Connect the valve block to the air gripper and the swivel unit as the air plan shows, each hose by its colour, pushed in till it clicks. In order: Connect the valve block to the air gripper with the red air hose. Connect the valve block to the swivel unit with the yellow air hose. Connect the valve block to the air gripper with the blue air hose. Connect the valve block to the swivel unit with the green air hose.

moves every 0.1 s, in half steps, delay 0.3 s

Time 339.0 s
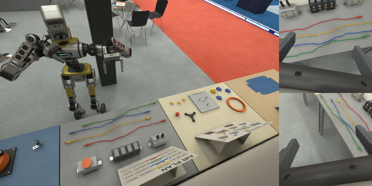C548 R385644450583554490504475403110e295661424 L467656434515564425402522499110e485669521

hold
R500494500 L500494500
R500482500e500482500 L500482500e500482500
R500466500e500466500 L500466500e500466500
R500452500e502454500 L500452500e500450502
R500448500e502450500 L500448500e500446504
R500452500e500452500 L500452500e500450502
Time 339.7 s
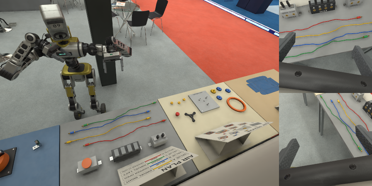C548 R385640450583554490504475403110e295657424 L467652434515564425402522499110e485665522

R500456500e500454500 L500456500e500454500
R500458500e500458500 L500458500e500458498
R500466500e500466500 L500466500e500470496
R500482500e498480500 L500482500e499488494
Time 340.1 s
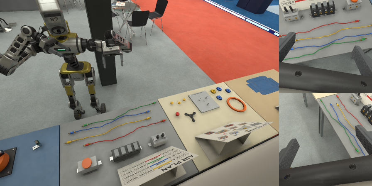C548 R385629450583554490504475403110e295647424 L467641434515564425402522499110e485653522

hold
hold
L500500500
hold
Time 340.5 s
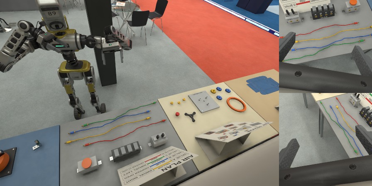C548 R385625450583554489504475403110e295642424 L467636434515564425402522499110e485650521

hold
B500500503
B500500511
B500500521
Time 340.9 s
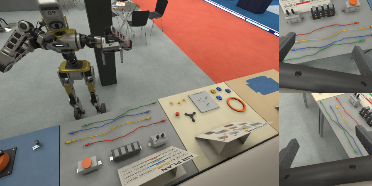C548 R385625450583554490504475403110e295642424 L467636434515564425402522499110e485650521

L502500502 B500500530
B500500539
B500500548
R502500502 B500500556
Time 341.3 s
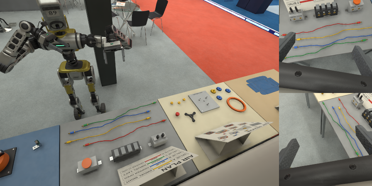C548 R390625452584554496511475404110e300642421 L473636442521564426403522492110e484650529

L502500502 B500500562
B500500568
B500500573
B500500577
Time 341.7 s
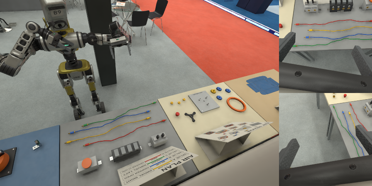C548 R400625458583554508525475407110e317642413 L483636461531564430405522478110e481651550

B500500579
B500500580
B500500581
B500500580
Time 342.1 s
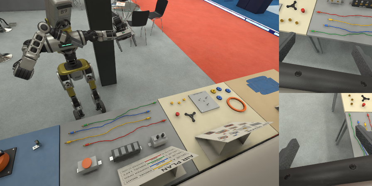C548 R414625472579554529549475416110e342642408 L494636496548564440414522454110e471651578

B500500577
B500500573
B500500569
B500500563
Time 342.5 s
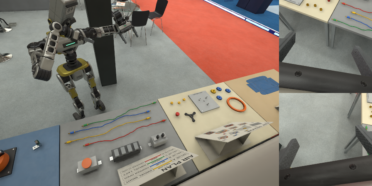C548 R423625488569555547567475430110e369642408 L495636530561564453427522435110e453651604

B500500556
B500500548
B500500540
L500500498 B500500531
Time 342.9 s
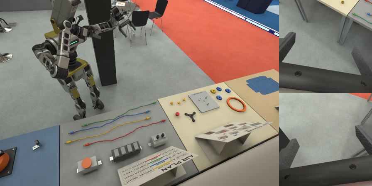C548 R428625500561555558578475442110e391642413 L491636553568564464439522424110e435651622

R500500498 B500500522
L500500498 B500500512
L500500496 B502500504
B508500500
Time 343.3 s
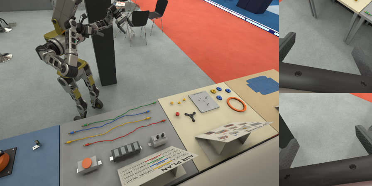C548 R429625508554554564583475451110e401642417 L487636567571564471448522418110e425650629

L502500498 B518500500
B529500500
B538500500
B547500500
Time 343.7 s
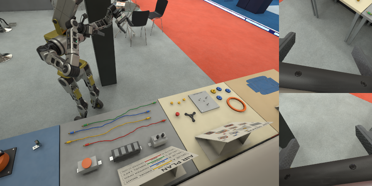C548 R433625506554554564583475451110e405642416 L491636565572564472448522418110e427650629

B554500500
R502500498 B559500500
B563500500
B566500500
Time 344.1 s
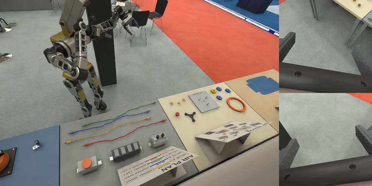C548 R453625497554554564583475451110e422642408 L511636556571564472448522418110e445650621

L500500500 B568500500
B568500500
B566500500
B562500500
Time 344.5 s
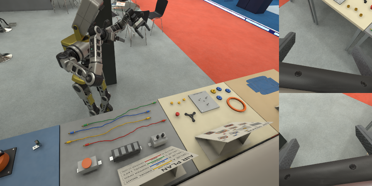C548 R476625487554554564583475451110e448642397 L534636546571564472448522418110e471650609

B557500500
B550500500
B543500500
B535500500
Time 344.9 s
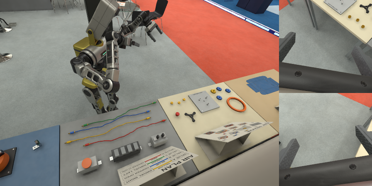C548 R504625474554554564583475451110e473642385 L562636533571564472448522418110e496650598

B526500500
B515500500
B506500499
B500500493
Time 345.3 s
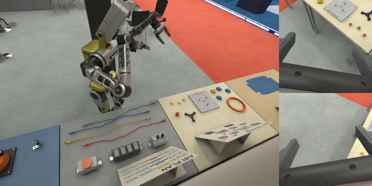C548 R516625469554555564583475451110e488642379 L574637528571564472448522418110e510650591

B499500483
B500500471
L502500496 B501500460
B501500450
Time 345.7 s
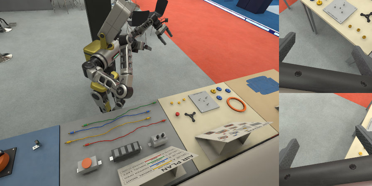C548 R516625467556554563582475449110e487642377 L576636525571564470446522419110e514650589

B500500441
R498500498 B500500434
L500500498 B500500429
R500500498 B500500425
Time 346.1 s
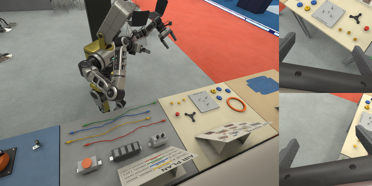C548 R514625456564554554574475437110e471642372 L581636504566564460435522428110e529649578

B500500422
B500500422
B500500424
B500500427
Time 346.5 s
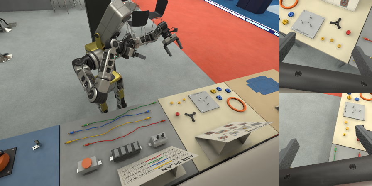C548 R507625440575554538558475422110e446642368 L583636472555564447420522444110e548649556

B500500432
B500500438
B500500446
L500500502 B500500456
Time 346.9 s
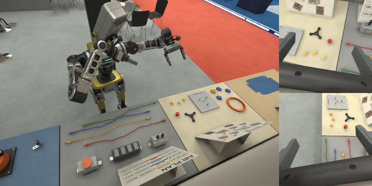C548 R496625427581554521539475412110e421642369 L578636441542564436410522463110e563649530

B500500467
R502500502 B500500478
L502500502 B500500489
hold
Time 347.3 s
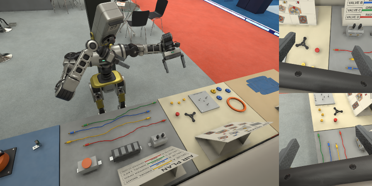C548 R488625419583554509527475407110e406642373 L571636423533564431405522476110e568649513

L502500502
hold
hold
R500526484498504496500 L504522478492506497500
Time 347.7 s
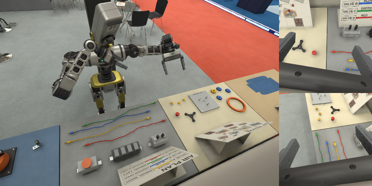C548 R487625419584554508525475406110e404642374 L570636421531564430405522478110e569650510

R499554466497508492500 L508546455484514496500
R499574450495508487500 L508566435480518496500
R496582443493508485500 L509570427478518494500
R490586441493508485500 L507574424479518492500
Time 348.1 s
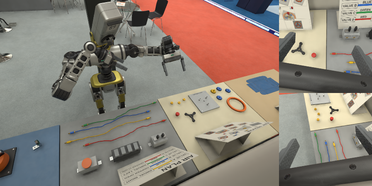C548 R487630415585552505521473406110e401648374 L571641416528560425404522481110e568658508

R488586439495506485500 L506574422479518490500
R486584436497502486500 L506576422479518488500
R482582436497500488500 L504574422479516488500
R476580435497500488500 L500576422479518486500
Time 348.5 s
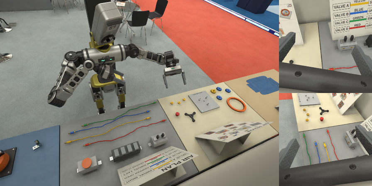C548 R486648403591542498513467406110e384669378 L573657400520546413404525491110e563675505

R472578435499498486500 L496576421479520486500
R468576435503498486500 L493578425479520488500
R464574432505498488495 L491580431481520492495
R458572434505502488500 L486586440482520498500
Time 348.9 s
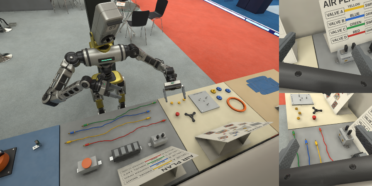C548 R481666389594533498511465407110e365681390 L573673383511531405406534500110e558687500

R454570437507506487495 L483588450483518506495
R450568441508512481500 L481580470480510518500
R447564443508518477495 L481568490477504526495
R449558451509522475500 L483552504475498526500
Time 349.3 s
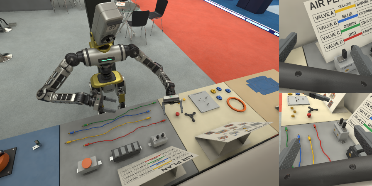C548 R471684373597522498504470405100e352683400 L570693369496515401406534509100e554692493

R452550457509526475495 L489534509473496526495
R456542461508528477500 L493524509473492526500
R461536464508530479495 L495518510474488524495
R465532466510532481500 L497514508476484524500
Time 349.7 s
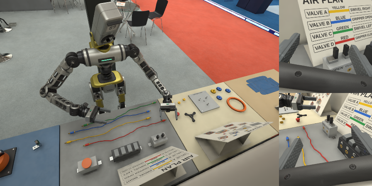C548 R460696362598505481483478404090e349694416 L567703369496495400401515503090e537707489

R469528471512532483495 L497510508479480526495
R471524471513532487500 L497508508485480529500
R473522471515532489495 L497506508491482529495
R474518473515532491500 L497506508495482532500
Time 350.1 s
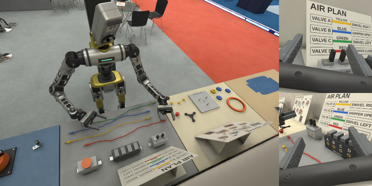C548 R453702356592495462461488409080e354704431 L566706371509481402400499491080e519715484

R478518476517534496495 L495504508499484534495
R478516476518534500500 L489504507507492535500
R478514476520532502495 L481502504513500533495
R478510476520528504500 L472502501520502524500
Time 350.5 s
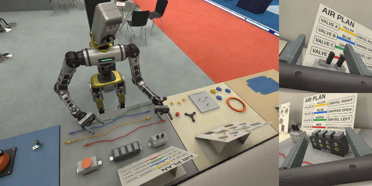C548 R447707349578497437437502422070e356707437 L565708373528482406407471478070e510717485

R476510478517528508495 L462508500525502514495
R474508481517528510500 L456510502530496505500
R475506484519528512495 L447510503533492493495
R475504486521530514500 L441508502537492488500
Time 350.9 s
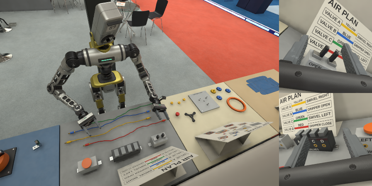C548 R442709345564507424423509436060e348698427 L559708373529498404412461474060e535708497

R477504488521530516495 L440506502537492490495
R479502488523528516500 L441502502537492490500
R479500488523526514500 L440502502537494492500
R479498490521524514500 L443500502537494492500
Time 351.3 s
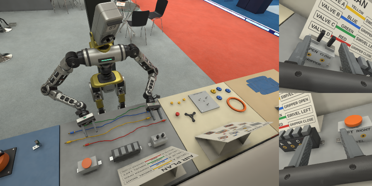C548 R437710342544525414411508456050e347693418 L547710374535521409412475460050e549698493

R481498492521524514500 L447498503535494493500
R484498494519520512500 L455498504529496495500
R488498495515516510500 L463498504523498494500
R492498497509510507500 L478498502514498497500
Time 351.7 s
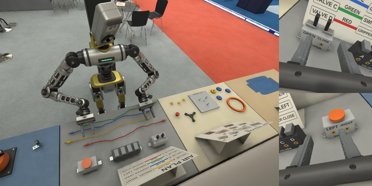C548 R433710340525542413403503474050e352693412 L534710374541542419413492451050e547699480

hold
R498500500 L500500500
L500500502500500500500e496504504
L500500500e496504504
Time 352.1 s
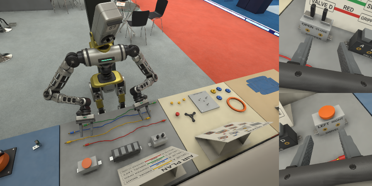C548 R431709339516550415402500482050e355694409 L529709375543550425413500450050e544700474

Le498502502
hold
hold
R499508494500508500500 L526510503500490500500
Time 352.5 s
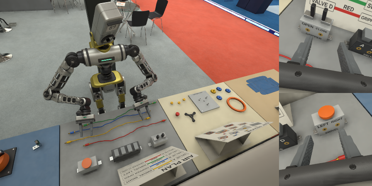C548 R431709339516550415402500482050e355694409 L529709375543550425413500450050e543701474

R495514487502518500500 L552520507500478500500
R495516487502528500500 L565526512502470500500
R493516493502534500500 L567528515502466502500
R492516497502536500500 L563528516502464502500
R492516499502538500500 L558528520502464502500
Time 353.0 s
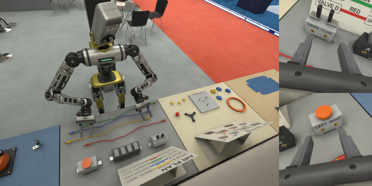C548 R430711337508551414400500491050e361697408 L536712376551550430419500441050e543701475

R492518499502538500500e562528502 L554526521502464500500
R494520499502538498500 L550524521502464500500
R492520501502538498500 L544524520500464502500
R492520501502536500500 L540524520500464502500
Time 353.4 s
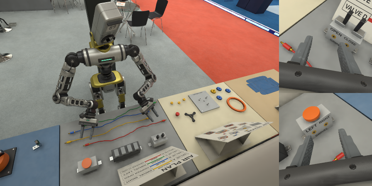C548 R428716337481552417402500522050e373703408 L551719380569552449440500420050e541703474

R494522501502536500500 L538524522502464502500
R494524503502538498500 L536524522502464502500
R494526503502538498500 L534526521500464502500
R494528503502536498500 L530524519500464502500
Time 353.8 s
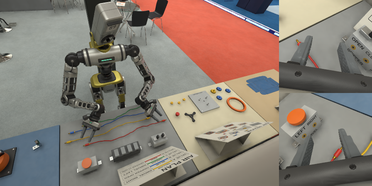C548 R427719337462553424411500545050e385706408 L559724384578553467461500408050e537704470

R493530505502536498500 L526524519502462502500
R493534505502538498500 L520526518502464502500
R496536504502536498500 L516526518500466502500
R497536506502532498500 L513524515500470502500
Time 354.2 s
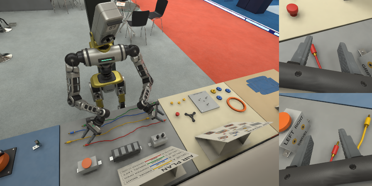C548 R425725337443555439427500568050e396706407 L566729389583555489487500401050e533705464

R497534506500526498500 L507520511500474502500
R498530504500520498500 L503516506500480500500
R500516502 L500510502500490500500
R502506502
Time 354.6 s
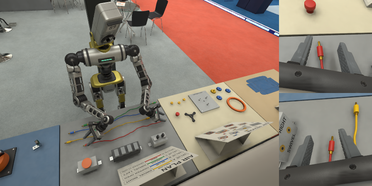C548 R424734339429557457448500586050e406705407 L570735393582556512514500401050e529704458

R500502502500500500500
hold
R498502500500502500484 L500502500500498500484
R496512498500510500500 L504512500500490500500
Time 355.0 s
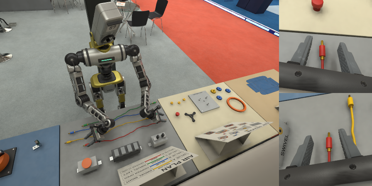C548 R424736339428557461452500588050e408704406 L570736393581556516519500402050e528704456

R494522495500518500484 L504524500500482500491
R496532498502518500500 L504532500500480500500
R496536500500514500500 L502536500500484500500
R498532500500508500500 L500532500500490500500
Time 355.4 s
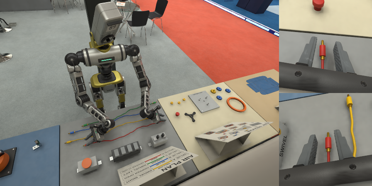C548 R424739339425557466459500591030e411703405 L571739393580556522526500403031e526703453

R500526500 L500526500
R502514500 L500514500
hold
hold
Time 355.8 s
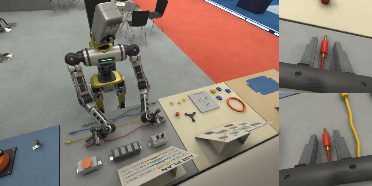C548 R423746339423557472465500594030e416700404 L571746393578556528534500406031e523701448

R500500500500500500495 L500502500500500500494
hold
hold
hold
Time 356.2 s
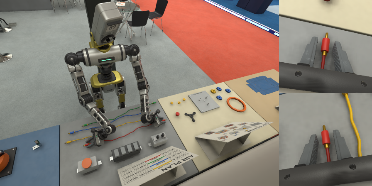C548 R423746339423557471465500594030e416700404 L571746393578556528534500406030e523701448

R500500500500500500475 L500502500500500502475
hold
hold
hold
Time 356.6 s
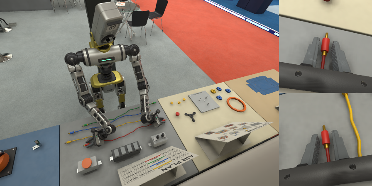C548 R423746339423557471465500594014e416700404 L571746393578556528534500406014e523701448

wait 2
R504480496500492500500 L500480496500508500500
R508460497500484500500 L497460494500516500500
R514454499500476500500 L493452491500524500500
R520458500500470500500 L487458487500530500500
R528462499500464500500 L482462482500534500500
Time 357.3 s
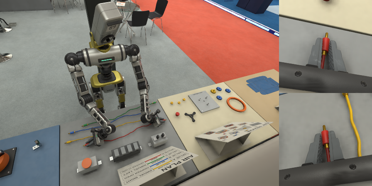C548 R424743338424557468461500592014e413702405 L571743393579556525530500405014e525702451

R532466501500464500500 L480466482500536498500
R536474504500464500500 L476472482500536498500
R542478504500464500500 L474478479500536500500
R544482506500464500500 L470482479500534500500
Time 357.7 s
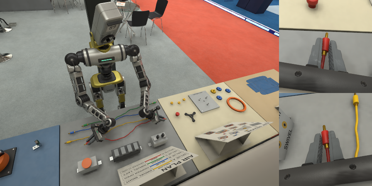C548 R430734338436557449438500579014e406705407 L567734389583556503504500400014e529705459

R543484508500464500500 L468484479500534500500
R546488507500464500500 L466486479500536500500
R546490507500464500500 L466488477500536500500
R548492507500464500500 L466494477500536500500
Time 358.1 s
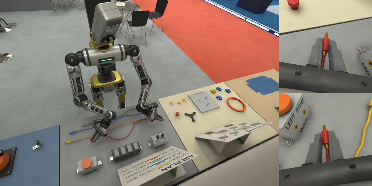C548 R438730339450557435421500562014e402707409 L561730385581556484481500402014e532705465

R548496507500464500500 L466498479500536500500
R548500507500462500500 L466500477500536500500
R548504505500462498500 L468502477500536502500
R546506505500464498500 L468506475500536502500
